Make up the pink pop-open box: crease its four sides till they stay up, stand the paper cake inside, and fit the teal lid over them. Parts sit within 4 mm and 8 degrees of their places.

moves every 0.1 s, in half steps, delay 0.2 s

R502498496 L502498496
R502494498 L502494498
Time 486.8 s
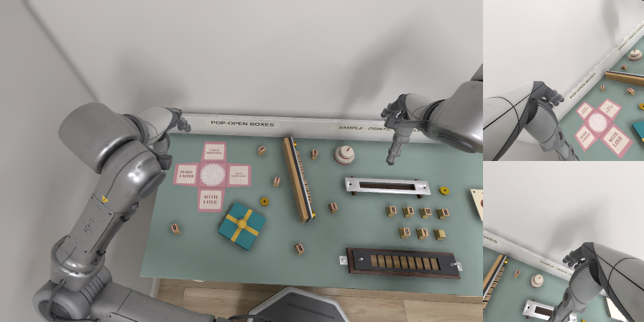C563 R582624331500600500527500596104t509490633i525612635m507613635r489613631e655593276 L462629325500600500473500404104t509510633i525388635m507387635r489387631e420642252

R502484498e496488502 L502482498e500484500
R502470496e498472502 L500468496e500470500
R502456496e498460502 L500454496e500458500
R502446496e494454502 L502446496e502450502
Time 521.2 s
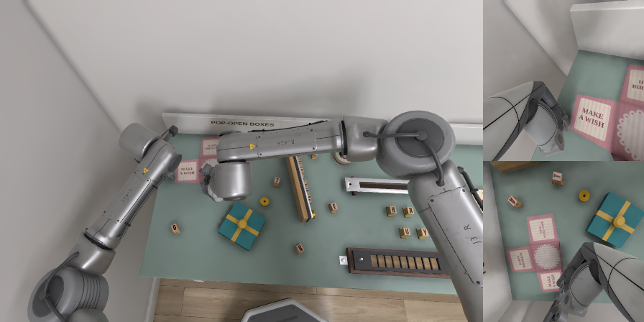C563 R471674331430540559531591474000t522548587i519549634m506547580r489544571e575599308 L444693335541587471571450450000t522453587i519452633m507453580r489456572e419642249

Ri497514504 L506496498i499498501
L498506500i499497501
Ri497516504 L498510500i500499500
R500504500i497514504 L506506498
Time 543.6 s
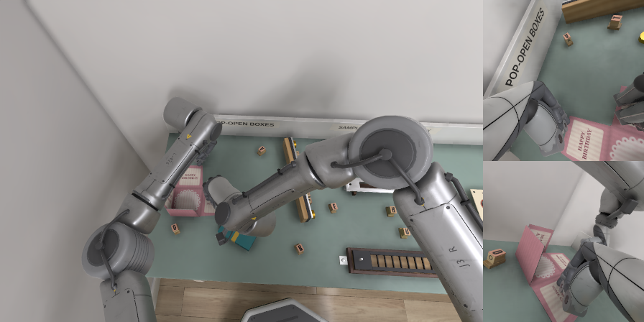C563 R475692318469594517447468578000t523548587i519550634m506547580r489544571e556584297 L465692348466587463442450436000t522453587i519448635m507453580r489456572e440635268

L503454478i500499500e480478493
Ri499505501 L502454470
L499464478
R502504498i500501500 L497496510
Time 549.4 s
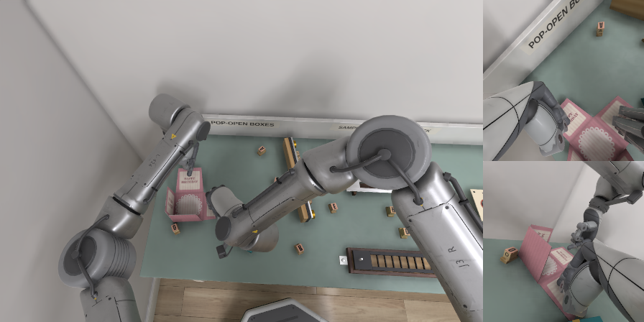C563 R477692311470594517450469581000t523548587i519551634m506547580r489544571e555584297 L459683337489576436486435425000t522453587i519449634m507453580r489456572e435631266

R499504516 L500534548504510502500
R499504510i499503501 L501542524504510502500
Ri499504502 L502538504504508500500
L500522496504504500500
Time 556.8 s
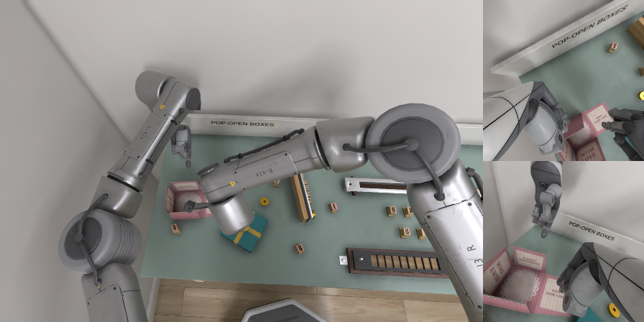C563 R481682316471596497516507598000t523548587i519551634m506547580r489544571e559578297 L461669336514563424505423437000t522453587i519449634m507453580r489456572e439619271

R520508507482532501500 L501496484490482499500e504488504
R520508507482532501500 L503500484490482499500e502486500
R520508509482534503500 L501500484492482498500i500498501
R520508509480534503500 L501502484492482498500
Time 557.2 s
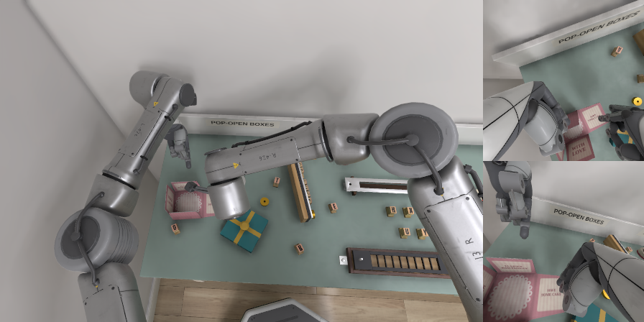C563 R484683318468594491538521590000t523548587i519551634m506547580r489544571e562583300 L461668334525557422511418444000t522453587i519451634m507453580r489456572e439617270

R520510507480532503500 L499504484490482497500
R520508507480532503500 L501504484490482497500
R522508507482532503500 L501504482490482497500e498496502
R520508507482532503500 L501504482490482499500e498492500
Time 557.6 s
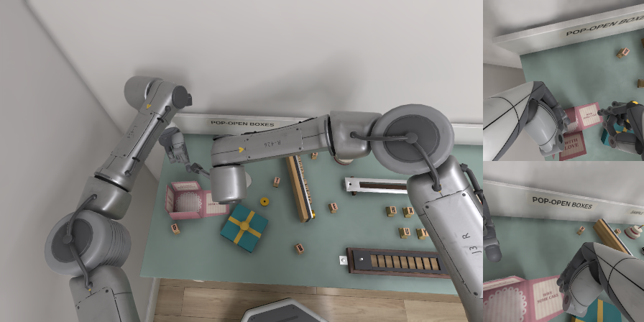C563 R488685320464592486558534574000t523548587i519551634m506547580r489544571e566588303 L461668331536552422517415451000t522453587i519449634m507453580r489456572e436616269

R520508507480532501500 L499502484490482499500e498498496
R520510507480532503500 L501504482490482497500e496506498
R518510507482530503500 L501504484492484498500
R514506505484526501500 L501502488492486500500
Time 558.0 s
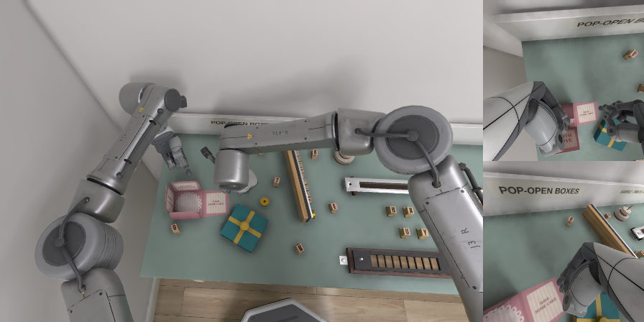C563 R491687322459589483572544553000t523548587i519551634m506547580r489544571e570592305 L461669328547546424522411460000t522453587i519449634m507453580r489456572e433616267

R510502503490518501500 L501500490494490500500
hold
hold
R502498498500500500500
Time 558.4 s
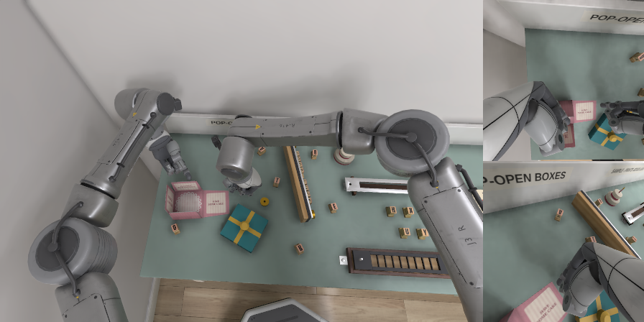C563 R493689323454587481580550534000t523548587i519551634m506547580r489544571e573597307 L461670326555541427525409467000t522453587i519449634m507453580r489456572e431617265

R502498498
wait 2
L504496498
hold
L504498498
hold
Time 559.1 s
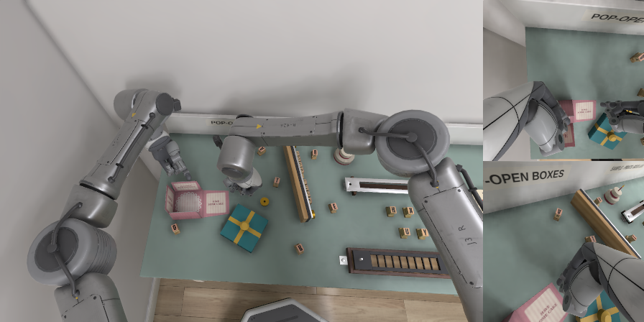C563 R494689323454587481580550533000t523548587i519551634m506547580r489544571e573597307 L461670326555541427525409468000t522453587i519449634m507453580r489456572e431617265

hold
R500510494500498500500 L503510488500496500500
R498520492500496500500 L503522480500494500500
R496518492500496500500 L501522488
R494510496 L502514502
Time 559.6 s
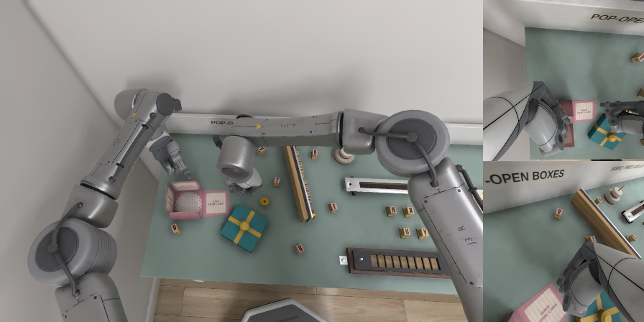C563 R493690323454587481580550533000t523548587i519551634m506547580r489544571e573598307 L462671326556541428525409468000t522453587i519449634m507453580r489456572e430617265

R494504498i499501500 Li499497501
R492500498
R490494497i499503501
R490488497 Li499493502
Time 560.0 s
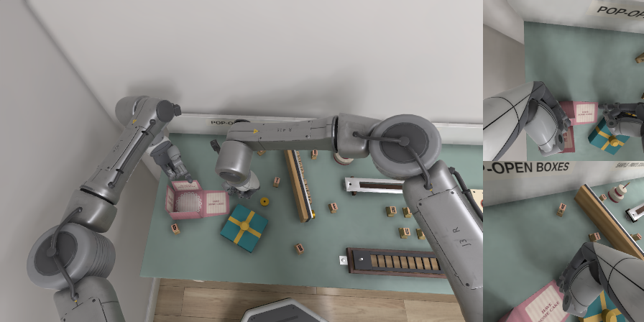C563 R492692322454587480579550535000t523548587i519549634m506547580r489544571e571600307 L462674325557541429525409468000t522453587i520453633m507453580r489456572e429619264

R490480497i499503501 L502500498i498492503
R492472500
R488462499i500498499 Li499493502
R484454499 Li498492503
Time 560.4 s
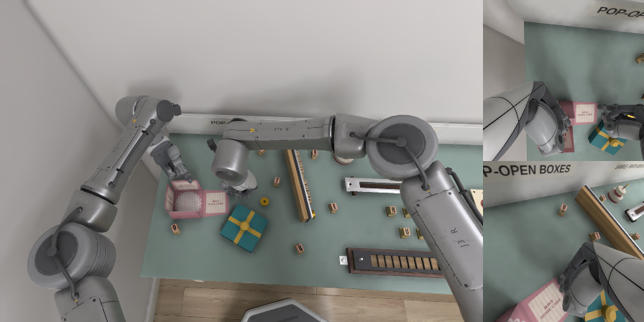C563 R490690322454587480580550535000t523548587i518555635m506547580r489544571e569599306 L461674325557541429525409468000t522453587i519453633m507453580r489456572e429619264

R476452497i500497499e481478489 Li498489504
R476458497i500497499 Li498488504
R500486494i500496499 L502500496i498488504
R530520492 L504498498
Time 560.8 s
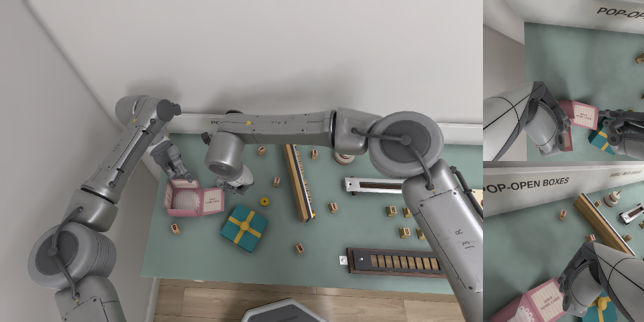C563 R488683322454587480580550534000t523548587i518556636m506547580r489544571e567595305 L461674325557541429526409468000t522453587i519454633m507453580r489456572e429619264

R547552484i500497499 L504498498i498489504
R543562478 Li498488504
R525544481i500499500 Li498488503
Ri500501500 Li499496501
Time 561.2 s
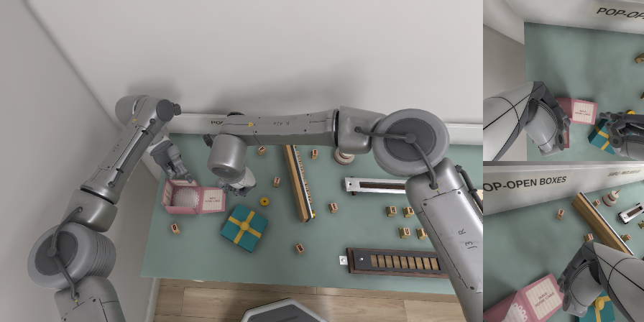C563 R490685320454587480579550535000t523548587i519552635m506547580r489544571e570595306 L462674325557541429525409468000t522453587i519450634m507453580r489456572e429619264

Li500502500
Li501505499
Li501507498
Ri500502501 Li501506498
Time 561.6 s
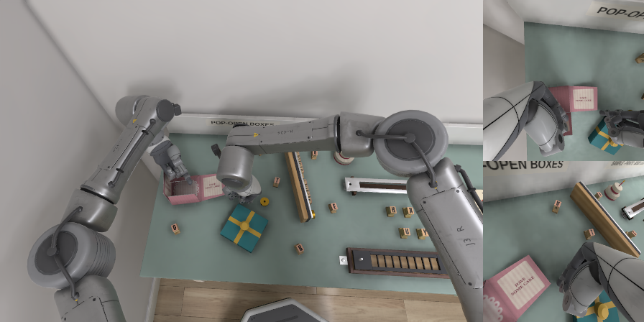C563 R493691318454587480579550535000t522548587i519550634m506547580r489544571e572597307 L461674325557541429525409468000t522453587i517440637m507453580r489456572e429619264

hold
hold
Li500502500
hold
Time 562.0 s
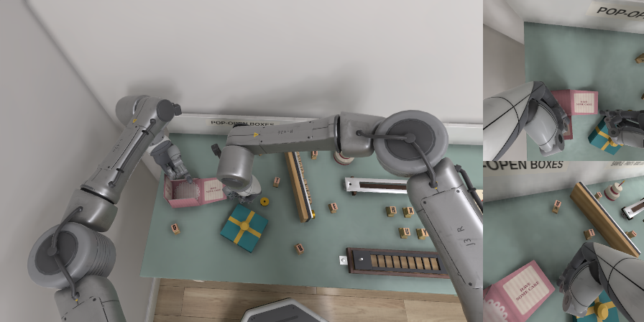C563 R493691318454587480579550535000t522548587i519550634m506547580r489544571e572597307 L462674325557541429526409468000t522453587i519448634m507453580r489456572e429619264

Li500501500
Li500499500
hold
hold
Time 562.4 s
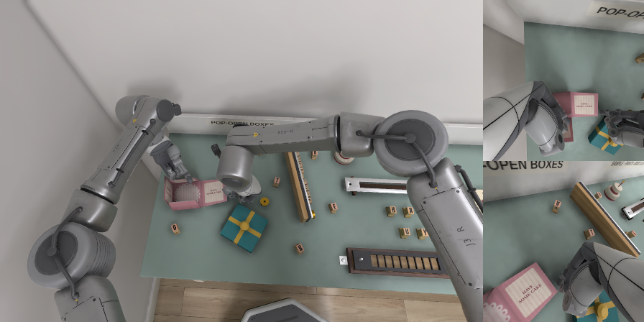C563 R493691318454587480579550535000t523548587i519551634m506547580r489544571e572597307 L462674325557541429525409468000t522453587i519449634m507453580r489456572e429619264

Li500498501
Li500498501
hold
R502500500500498502500 L502496498i499497501
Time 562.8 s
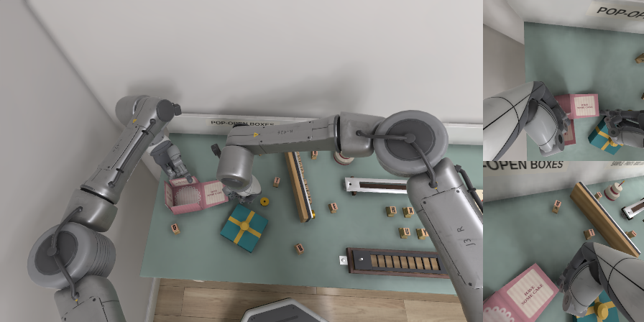C563 R493691318454587480579550535000t523548587i519551634m506547580r489544571e572597307 L462674325557541429525409468000t522453587i519451634m507453580r489456572e429619264

R501500510498496504500 L500490502500498500500i499496501
R503500522496492508500 L498484506500494500500
R502502532493488512500 L495484510500490500500
R502502534493486514500 L493490512500490500500i500498501
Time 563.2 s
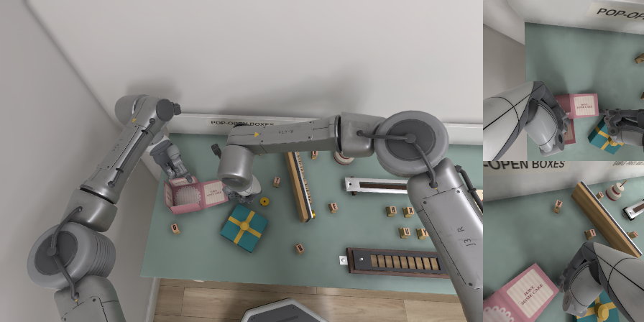C563 R493691318454586479579551535000t523548587i519551634m506547580r489544571e573598307 L461673325557541429526409468000t522453587i519450634m507453580r489456572e429619264

R503502528495490512500 L493496510500492500500
R503500522498492508500 L496498506
L500498500502498500500
hold
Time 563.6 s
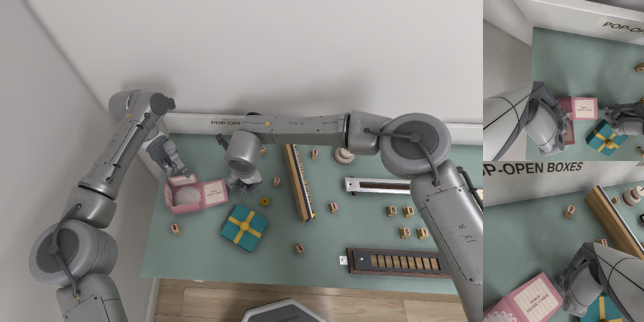C563 R493691324450582471572558539000t523548587i519551634m506547580r489544571e578602309 L460671328561540432527409470000t522453587i519450634m507453580r489456572e430618265

hold
R502498498
R500500500500500502500 L502498498
R492504500 L500504498500498500500
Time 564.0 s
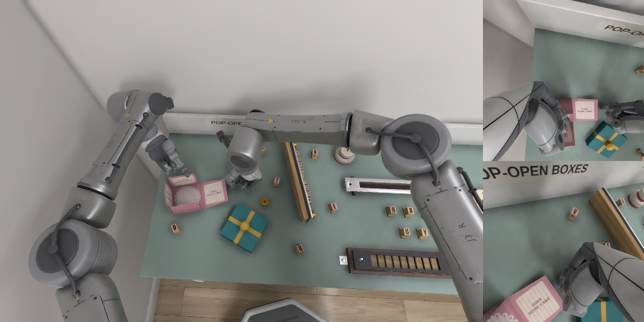C563 R493692326448580470569560540000t523548587i519551634m506547580r489544571e578603309 L459671329562541433528409470000t522453587i519448635m507453580r489456572e430618265

R484506497500498500500 L500510500
R480504495 L500510500498498502500
R480498493i499502501 L502506502
R484482493 L502502502
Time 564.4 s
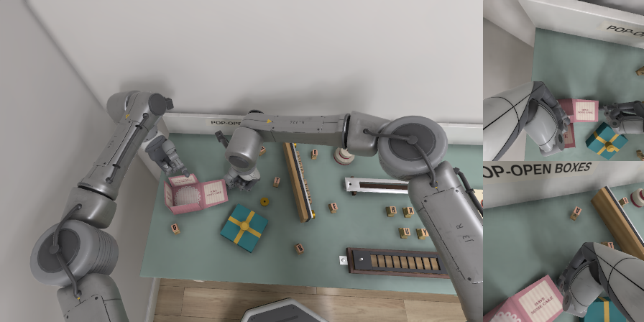C563 R491692327448580469569560541000t523548587i519550634m506547580r489544571e577605309 L459672329563541434528409470000t522453587i519448635m507453580r489456572e431619265

R488466495i499503501 L502500500
R484452495i500501500 L502498498502500500500i499497501
R474448493500502502500i500499500
R460452490500504504500 Li499496501
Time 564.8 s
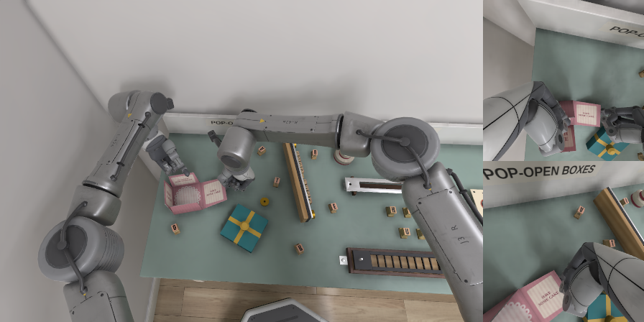C563 R487690326449580469569560541000t523548587i519552635m506547580r489544571e573603308 L459673330563540434528409471000t522453587i519451634m507453580r489456572e433619267

R451458487498508504500i500501500
R443472485498512506500i500498499 L502500498i499496501
R439486485498514506500i500499500
R441502483498516508500i500498499 Li500498501
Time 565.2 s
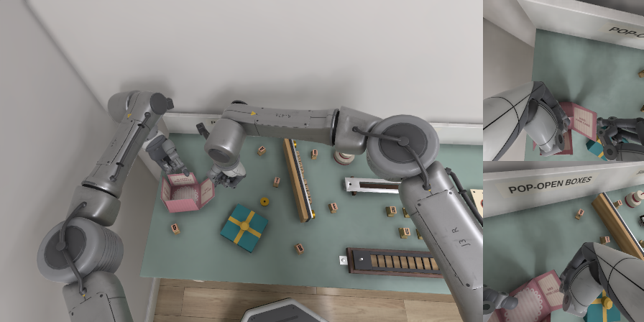C563 R479680324446579470569562538000t523548587i518552635m506547580r489544571e568600306 L459673330563541434528409470000t522453587i519450634m507453580r489456572e432619266

R445516483498516508500i500499500 L504496494
R455530486498516506500i500501500
R465538488498516506500 L504498494
R476540491500514504500
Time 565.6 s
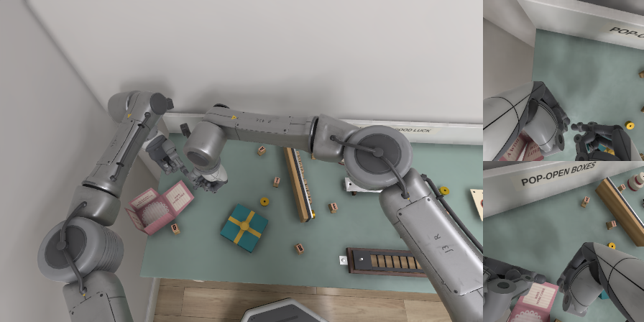C563 R466680321440576475570565529000t523548587i519550634m506547580r489544571e558603302 L459674330563541434528409470000t522453587i519448635m507453580r489456572e432619266

R486536493502512502500 L502496496
R494528496502508500500i500502501 L502494494
R498520496500504500500
R500508498 L504496494
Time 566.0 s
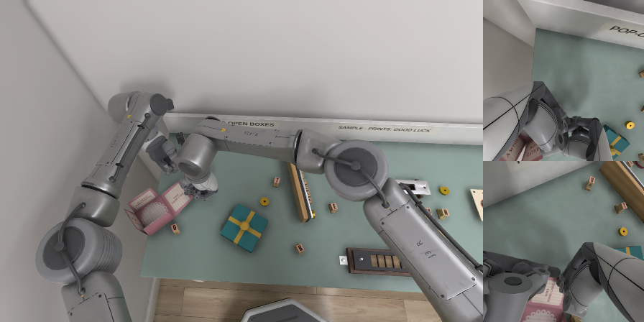C563 R459688320436574480571567522000t522547587i519549634m506547580r489544571e553610300 L459674330563541434528409471000t522453587i519448635m507453580r489456572e432619266

R502502498
hold
R504498500
hold
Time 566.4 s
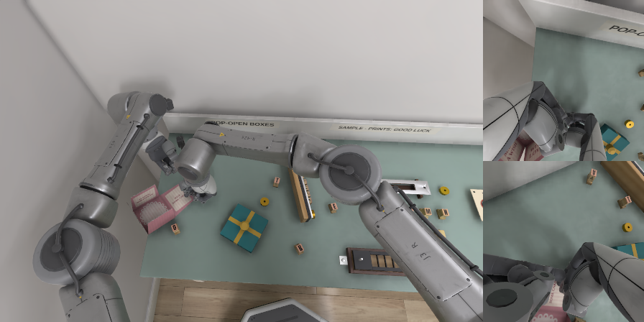C563 R459691320436574481571567520000t523548587i519551634m506547580r489544571e552612299 L459673330563541434528409470000t522453587i519448635m507453580r489456572e431619266

hold
R502498498
hold
hold
R506482498500498500500
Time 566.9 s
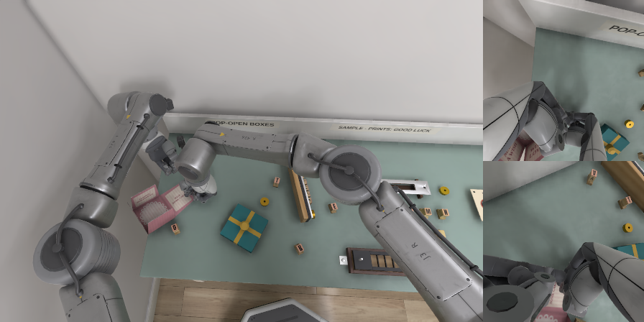C563 R459691320436574481571567520000t523548587i519551634m506547580r489544571e552612299 L459673330563541434528409471000t522453587i519448635m507453580r489456572e431619266

R512466497500494500500
R520454501500490500500 L504494496
R528452503500486500500e522466509 L504492494
R536456508502484498500e525470511 L504490492
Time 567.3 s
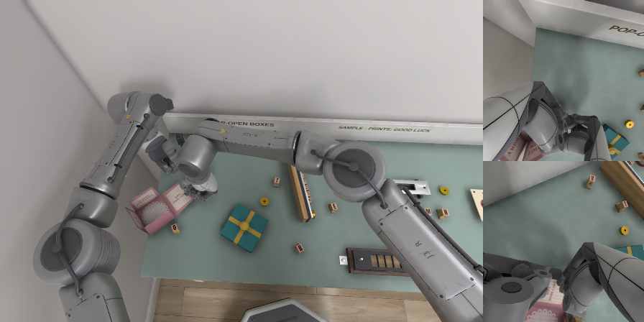C563 R460687320436574480571567522000t523548587i519551634m506547580r489544571e553610300 L459673330563541434528409471000t522453587i519448635m507453580r489456572e431619266

R542462508502486496500e525474511 L502490492
R544472508502488494500e526480509 L502490496
R544482506500490494500 L502492496
R542482508502490496500 L502488498
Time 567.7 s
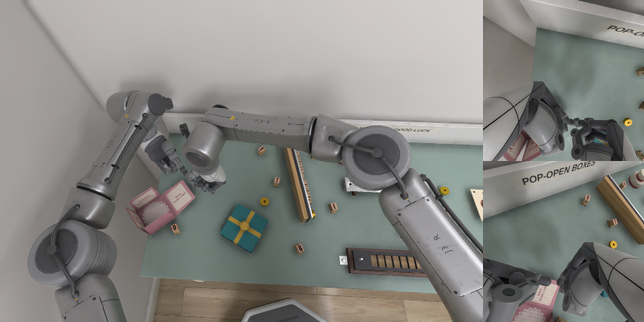C563 R467679322440576474569565530000t523548587i519551634m506547580r489544571e559602302 L459672329563541434528409470000t522453587i519448635m507453580r489456572e430618265

R540478508502490496500 L502486496
R526460503506486494500 L506470498506508502500
R514440499510482493500 L504454498510518505500
R520438503512482493500 L492454498512520507500e510468509
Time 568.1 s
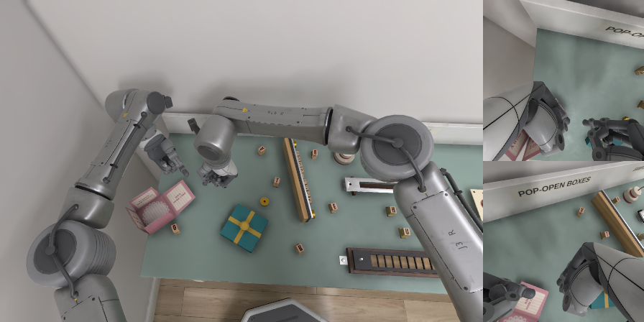C563 R475675324444578471569562537000t523548587i519551634m506547580r489544571e565598304 L459670329563541434528409470000t522453587i519448635m507453580r489456572e430618265

R536450508510484493500 L478464499512518507500
R545458512510484493500 L472468501510516505500
R549460515510484493500 L472474501510516505500
R555472515508484492500 L466484500510516505500
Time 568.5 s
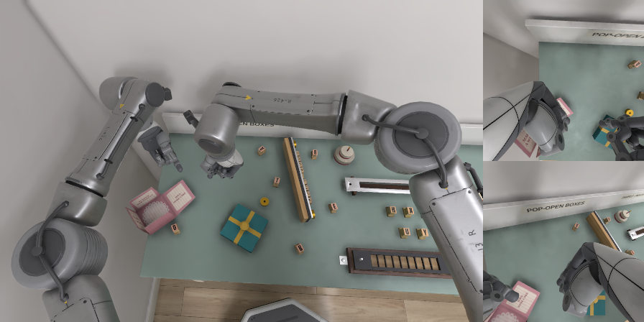C563 R480664325452583472567555550000t523548587i519551634m506547580r489544571e568588304 L455662329552549430527413459000t522453587i519448635m507453580r489456572e429611264

R561486515508486492500 L460496498510516505500
R565494517510486493500 L456502498510516505500
R567494518510484495500 L456504500510516507500
R567494516508484494500 L458504500510516507500
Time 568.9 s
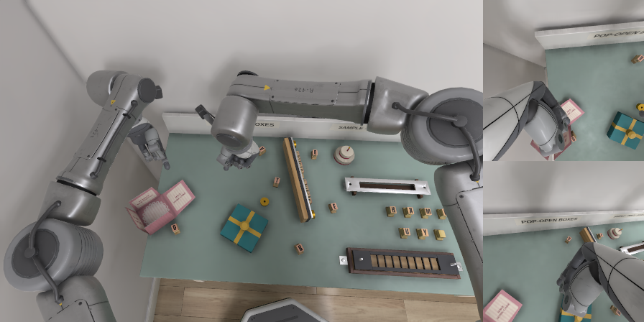C563 R491659328459587472564549560000t523548587i519551634m506547580r489544571e576581304 L448659330543555428525416451000t522453587i519448635m507453580r489456572e428609264

R567496518508484492500 L458506498510516505500
R565498517510486493500 L458506498510516505500
R565498517510486493500 L456508498510516507500
R567498518510484493500 L458508498510516507500
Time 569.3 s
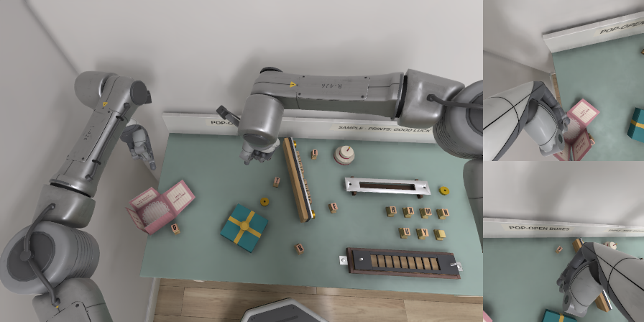C563 R506659333467591475558541571000t523548587i519551634m506547580r489544571e588578305 L437661330532562428521421442000t522453587i519448635m507453580r489456572e427609263

R567500518510484493500 L458508498510516505500
R567500516510486495500e544486494 L458508498510518505500
R565500515510486495500e544488494 L458508498512518505500
R565500515510482493500 L458508498514518507500
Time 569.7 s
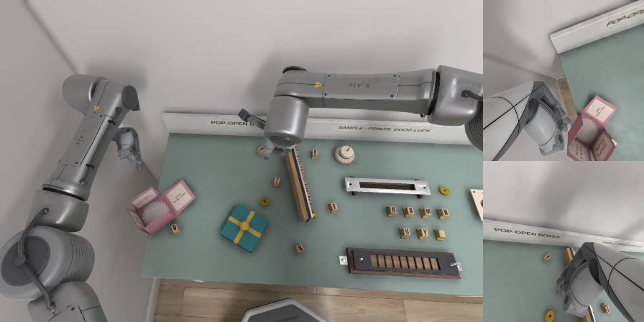C563 R520659337474594478551533580000t523548587i519551634m506547580r489544571e598575305 L427664331521567429516426434000t522453587i519448635m507453580r489456572e425610261

R561500515511482491500 L462506496512518507500
R540500510508488492500 L478504497508514504500
R516498503 L492500498
hold
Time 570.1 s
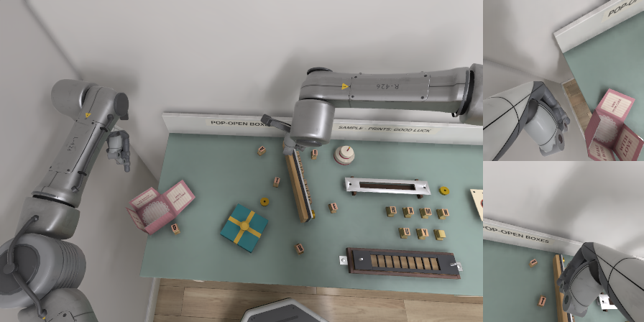C563 R532660340480596482543525587000t523548587i519551634m506547580r489544571e609572303 L419666331510573433510432428000t522453587i519448635m507453580r489456572e421611258

L502498496
hold
hold
hold
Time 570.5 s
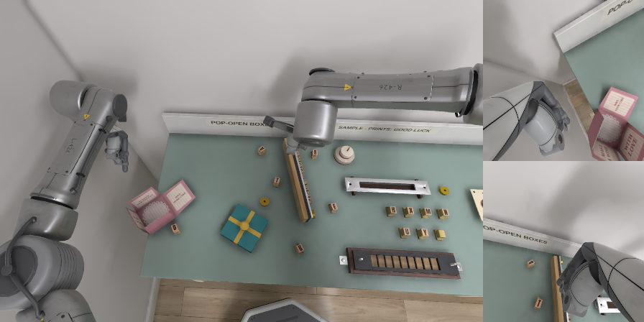C563 R533660341482597484542523588000t523548587i519551634m506547580r489544571e610571303 L417666331508574433509433426000t522453587i519448635m507453580r489456572e421611257

L504496496
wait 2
L502498496
hold
R492500496502494502500
R474504493506486504500
R453508488510478505500
R431514482514472505500
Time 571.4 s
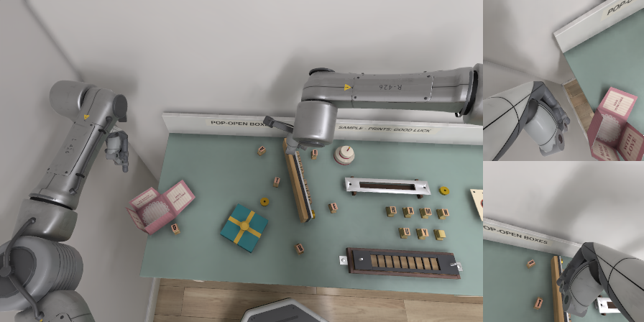C563 R533660341482597484542523588000t523548587i519551634m506547580r489544571e609571303 L417666331508574433509433426000t522453587i519448635m507453580r489456572e420611257

R417516478516468507500
R413516477516466507500
R413516477516466509500e442514505
R413518479516466509500
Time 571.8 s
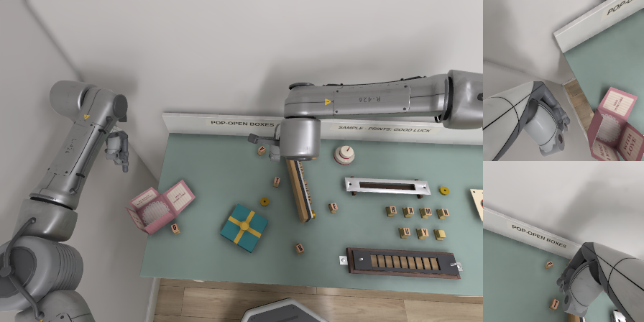C563 R519663338481597488522516596000t523548587i519551634m506547580r489544571e602573304 L417666331508574433509433426000t522453587i519448635m507453580r489456572e420611257

R415516480516468509500
R415516480516468507500
R415518480516466507500
R413518479516466509500
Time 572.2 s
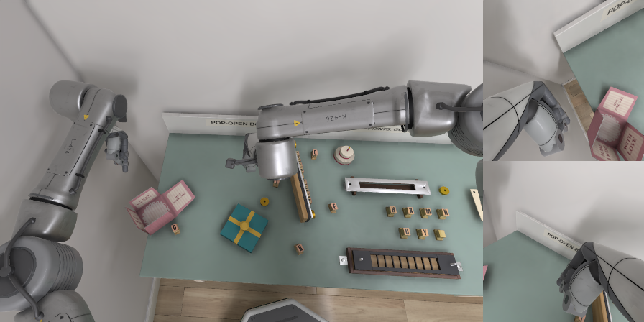C563 R503666335479598493500507600000t523548587i519551634m506547580r489544571e590576305 L417666331508574433509433426000t522453587i519448635m507453580r489456572e420611257

R415518478516466509500
R415518478516468509500
R417522478516468509500
R417526476516466509500
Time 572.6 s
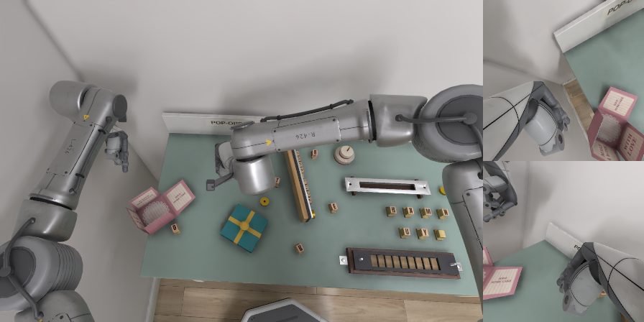C563 R482670330475597498473495596000t523548587i519551634m506547580r489544571e578581305 L417666331508574433509433426000t522453587i519448635m507453580r489456572e420611257

R421530474516466509500e446544493
R427538470516466509500e448546491 Le510496509
R442542469514470509500
R461538472514474509500
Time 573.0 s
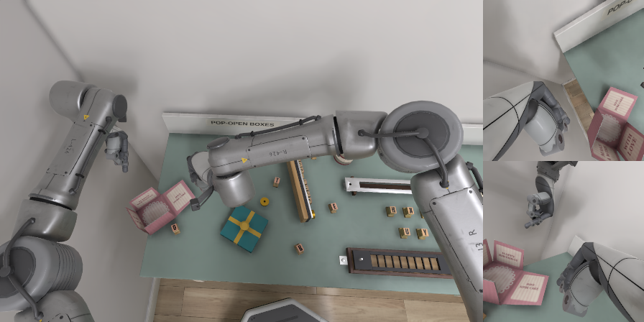C563 R464676326471596502452483586000t523548587i519551634m506547580r489544571e567588303 L417666331508574433509433426000t522453587i519448635m507453580r489456572e420611257

R479526481510482507500
hold
hold
hold
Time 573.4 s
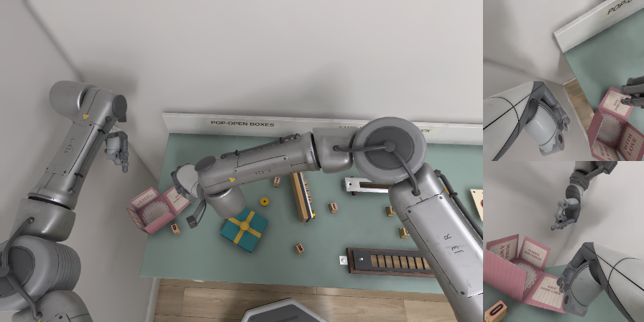C563 R454684320466594504437474573000t523548587i519551634m506547580r489544571e561596303 L417666331508574433509433426000t522453587i519448635m507453580r489456572e420610257

R504514500500498500500
R506528502
R508532502
R510526503
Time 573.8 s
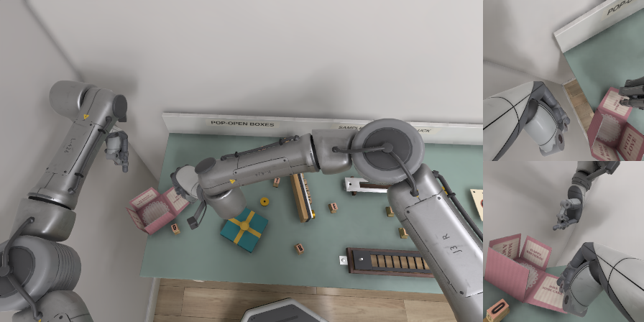C563 R454685320465594504437473573000t523548587i519551634m506547580r489544571e561598303 L417666331508574433509433426000t522453587i519448635m507453580r489456572e420610257

R508522500
R510516503502502500500
R518510507502504500500
R529504512500508500500
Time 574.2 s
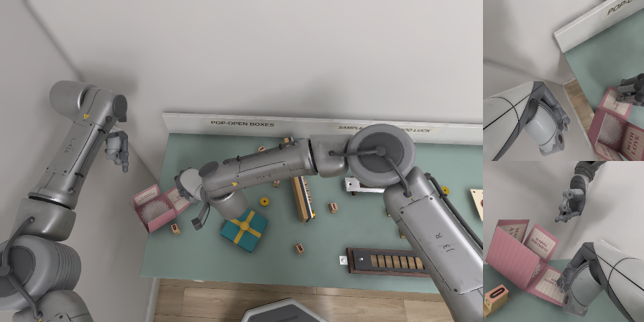C563 R455691321465594504436473572000t523548587i519551634m506547580r489544571e562603304 L417666331508574433509433426000t522453587i519448635m507453580r489456572e420610257

R543504518500512500500i499500500
R555504523500512500500
R563504523500512500500
R563502521498514500500
